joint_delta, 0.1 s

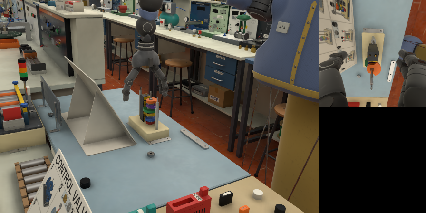R joints 118 42 -128 119 -65 10 -16, 667 -249 157, -1 0 -100, -100 3 1, 143, tips 0 -83 177, 15 82 178, -15 82 179. Torso joints 697. Base. Camera 1208 801 567, -47 -80 -37, -87 49 3

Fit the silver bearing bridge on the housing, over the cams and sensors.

R505501503501496505500484t500509499i500489499m500489499 B500500500
